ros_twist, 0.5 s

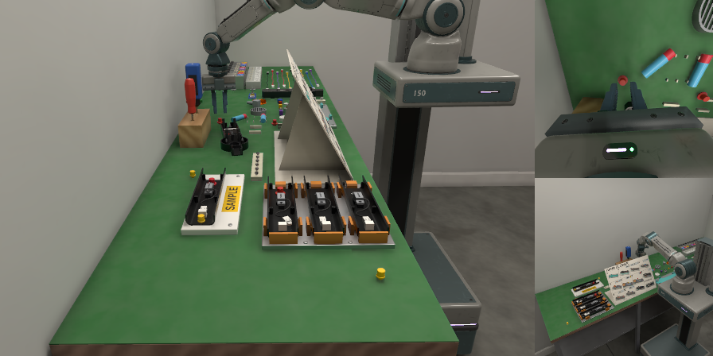R -85 -664 51, 0 0 -100, -15 99 0, 22. Base. Camera 1407 -516 446, -91 1 -40, 1 100 -1

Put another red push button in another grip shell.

twist: {linear: {x: 0.001, y: -0.003, z: -0.039}, angular: {x: 0.00, y: 0.00, z: 0.00}}
gripper: {position: 0.022}
cmd_vel: {linear: {x: 0.000, y: 0.000}, angular: {z: 0.000}}
